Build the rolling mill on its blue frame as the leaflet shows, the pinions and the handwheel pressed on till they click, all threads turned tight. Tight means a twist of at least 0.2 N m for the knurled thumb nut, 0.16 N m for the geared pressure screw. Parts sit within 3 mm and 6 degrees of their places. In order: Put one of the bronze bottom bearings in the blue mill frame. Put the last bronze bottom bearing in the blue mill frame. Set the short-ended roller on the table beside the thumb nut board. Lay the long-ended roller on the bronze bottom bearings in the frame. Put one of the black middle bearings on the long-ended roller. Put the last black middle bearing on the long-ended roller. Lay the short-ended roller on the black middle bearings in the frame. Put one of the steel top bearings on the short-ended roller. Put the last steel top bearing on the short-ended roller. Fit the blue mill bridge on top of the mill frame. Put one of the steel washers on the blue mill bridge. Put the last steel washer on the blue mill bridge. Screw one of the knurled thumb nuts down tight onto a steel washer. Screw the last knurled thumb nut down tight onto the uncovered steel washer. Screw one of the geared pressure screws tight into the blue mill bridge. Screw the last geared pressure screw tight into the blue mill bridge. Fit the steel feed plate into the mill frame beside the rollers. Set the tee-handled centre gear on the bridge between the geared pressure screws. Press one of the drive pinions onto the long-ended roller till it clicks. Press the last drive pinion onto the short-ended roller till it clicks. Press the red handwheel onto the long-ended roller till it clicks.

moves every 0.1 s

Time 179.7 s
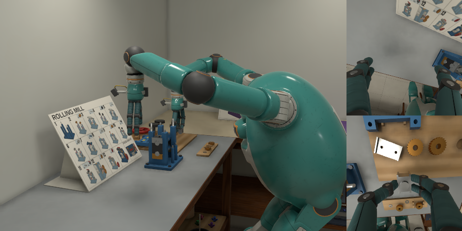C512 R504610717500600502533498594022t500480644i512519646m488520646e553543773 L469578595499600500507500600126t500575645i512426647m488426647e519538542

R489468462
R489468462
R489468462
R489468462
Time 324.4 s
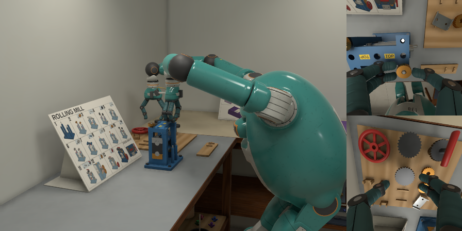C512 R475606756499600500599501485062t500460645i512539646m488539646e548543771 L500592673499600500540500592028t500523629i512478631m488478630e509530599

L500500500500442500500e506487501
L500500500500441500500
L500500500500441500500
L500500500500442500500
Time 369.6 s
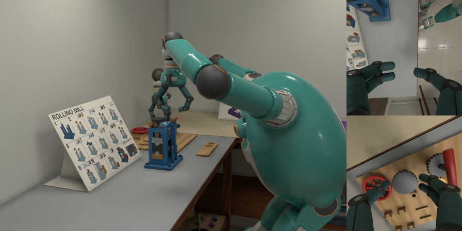C512 R481615774499600500578501437060t500461646i512538646m488538647e555544775 L501566598499600499591500458034t500526630i512475630m488475630e529533533

Rt500512500i500488500m500488500
Rt500503499i500498500m500498500
Rt500508498i500494499m500496499
Rt500517495i500488497m500490497
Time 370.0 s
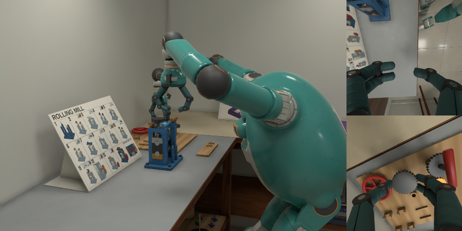C512 R481615774499600500578501437046t500468646i512531647m488531647e555544775 L501566598499600499591500458034t500526630i512475630m488475630e529533533

Rt500522493i500483496m500484496
Rt500520493
Rt500522493i500481495m500482496
Ri500480495
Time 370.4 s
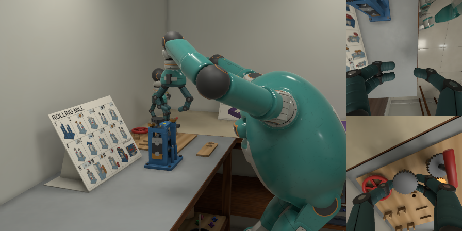C512 R481615774499600500578501437043t500471645i512531647m488530647e555544775 L501566598499600499591500458034t500526630i512475630m488475630e529533533

hold
hold
R500491500
R500482500
R500476500500499500500
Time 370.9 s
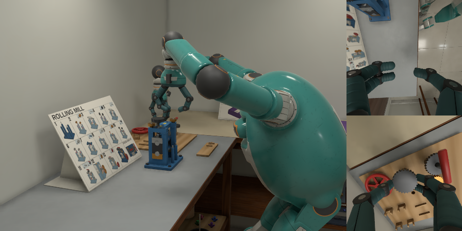C512 R481611774499600500578501437042t500471645i512531647m488528647e556543775 L501566598499600499591500458034t500526630i512475630m488475630e529533533

R501474497500497500500
R501473487500492500500
R503474475500488499500
R504477462501486499500
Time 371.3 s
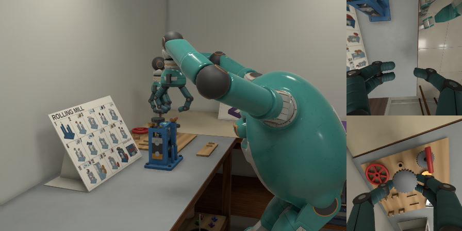C512 R482599766499600500586501448042t500471645i512531647m488528647e557540774 L501566598499600499591500458034t500526630i512475630m488475630e529533534

R505480454501485500500e498490496
R505482451500485500500e496491495
R505482451499485499500e492491493
R505483451499485499500e491491492
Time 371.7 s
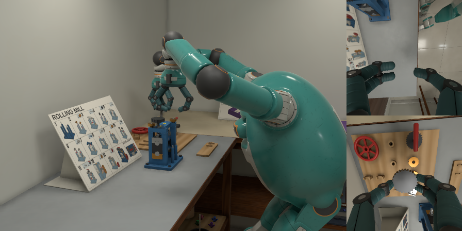C512 R484592745499600500595501469042t500471645i512531647m488528647e555536772 L501566598499600499591500458034t500526630i512475630m488475630e529533534

R505482451500485500500e488491490
R506483451500485500500e485491488
R505482451500484499500e484489486
R505482451500484499500
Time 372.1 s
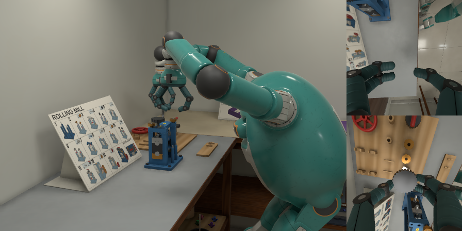C512 R487584723499600501600501493042t500471645i512531647m488528647e549532767 L501566598499600499591500458034t500526630i512475630m488475630e529533534

R505483451500485500500
R506483451499485500500
R505482451499485499500
R505482451500485499500
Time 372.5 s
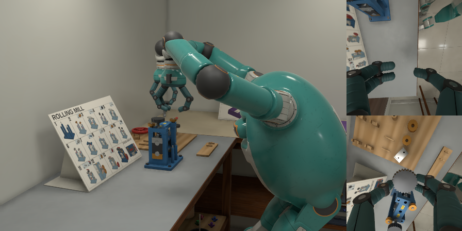C512 R490576701500600500599500516042t500471645i512531647m488528647e540527758 L501566598499600499591500458034t500526630i512475630m488475630e529533534

R505482451500485500500e481486472
R505482451499485500500e483485470
R505484452499485500500
R505491457500484500500
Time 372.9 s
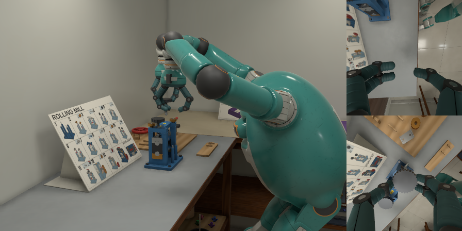C512 R492570680500600500592500539042t500471645i512531647m488528647e532522744 L501566598499600499591500458034t500526630i512475630m488475630e529533534

R504499464500485500500
R502508479500490499500
R501513493499495500500
R500509500499498500500
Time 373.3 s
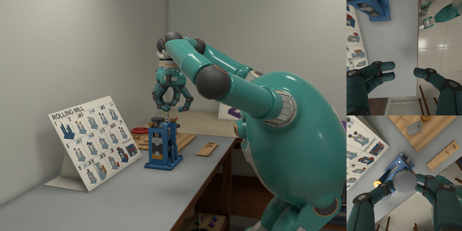C512 R493573672500600500586500551042t500471645i512531647m488528647e527522738 L501566598499600499591500458034t500526630i512475630m488475630e529533534

hold
hold
hold
R500501501
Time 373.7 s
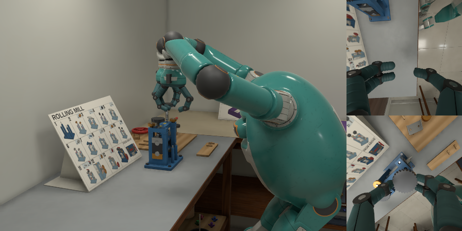C512 R493574672500600500586500551042t500471645i512531647m488528647e527523738 L501566598499600499591500458034t500526630i512475630m488475630e529533533

R501502503
R501503503
R500503503
R500504502501500501500
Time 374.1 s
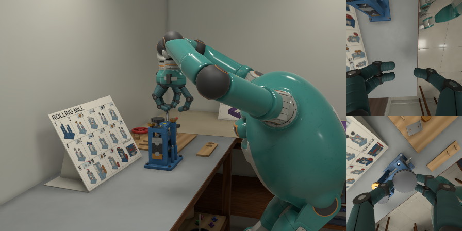C512 R493575674500600500586500551042t500471645i512531647m488528647e527524739 L501566598499600499591500458034t500526630i512475630m488475630e529533533

R500505501
R500505500
R500505500
R500499500
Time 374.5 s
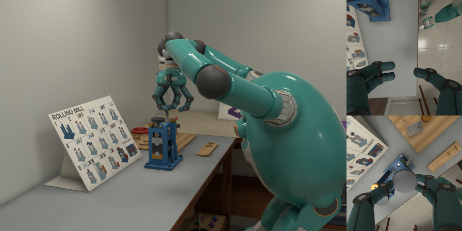C512 R493576674499600500586501551042t500471645i512531647m488528646e527524739 L501566598499600499591500458034t500526630i512475630m488475630e529533533

hold
hold
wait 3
R500500500
R499500501
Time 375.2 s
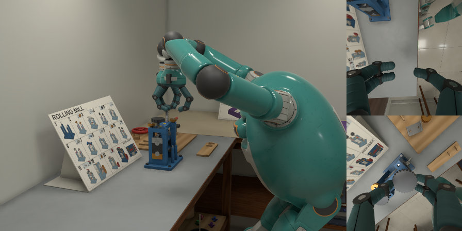C512 R493576674499600501586500551042t500471645i512531647m488528647e527524739 L501566598499600499591500458034t500526630i512475630m488475630e529533533

R500501502
hold
R501501500
R502501500t500521494i500480494m500485495
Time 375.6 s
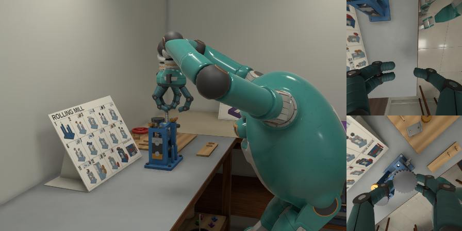C512 R493576674499600500586501551042t500471645i512531647m488528647e527524740 L501566598499600499591500458034t500526630i512475630m488475630e529533533

R502501499
R501500498500500499500
hold
R500501499
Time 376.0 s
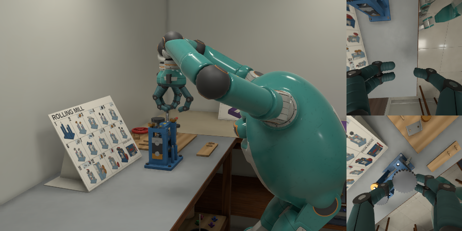C512 R494576673500600500586500551042t500470645i512530646m488528646e527524739 L501566598499600499591500458034t500526630i512475630m488475630e529533534

R499501499
R498500499
hold
R498501500
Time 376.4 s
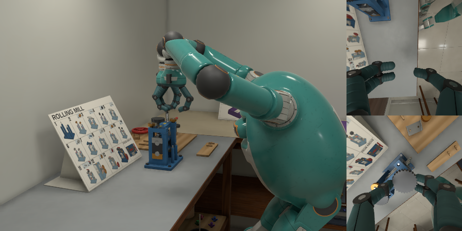C512 R493576673500600501586500551042t500470645i512530646m488528646e527524739 L501566598499600499591500458034t500526630i512475630m488475630e529533534

R498501501
R499500501
R499500502
R500500502
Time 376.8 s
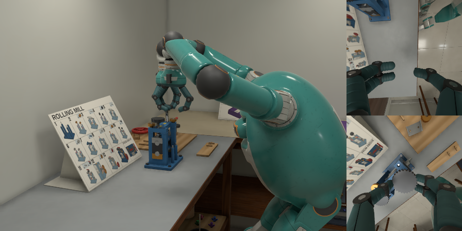C512 R493576674500600501586499551042t500470645i512530646m488528646e527524739 L501566598499600499591500458034t500526630i512475630m488475630e529533533

R501500501
R502501500
hold
R500501499
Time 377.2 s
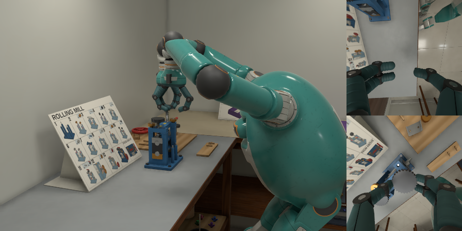C512 R493576674500600500586500551042t500470645i512530646m488527646e527524740 L501566598499600499591500458034t500526630i512475630m488475630e529533533

hold
R500500499
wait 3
R500502500
R500504500
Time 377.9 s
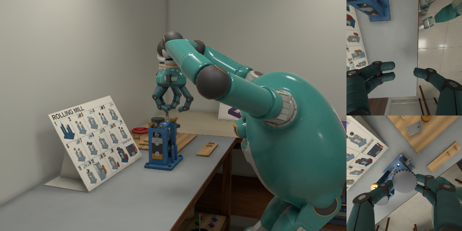C512 R493576674500600500586500551042t500470645i512530646m488527646e527524739 L501566598499600499591500458034t500526630i512475630m488475630e529533534

R500506500
R500499500
Rm500487497
hold
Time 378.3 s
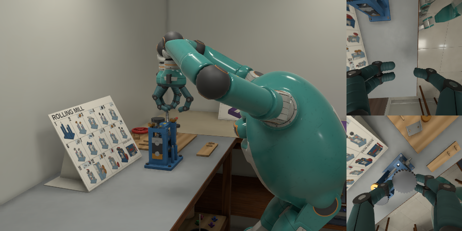C512 R493576674500600500586500551042t500470645i512530646m488527645e527524739 L501566598499600499591500458034t500526630i512475630m488475630e529533534

R500500500
hold
hold
hold
R499500501
